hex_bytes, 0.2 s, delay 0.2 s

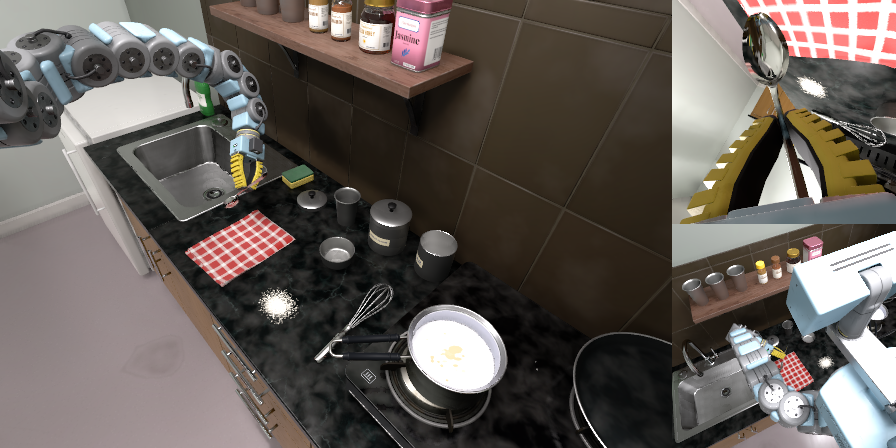R -229 618 813, 2 56 -83, 66 62 43, 4. Base. Camera 1633, 1 67 74, 100 -2 0

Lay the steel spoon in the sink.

A4083F733748921817FFF800800800
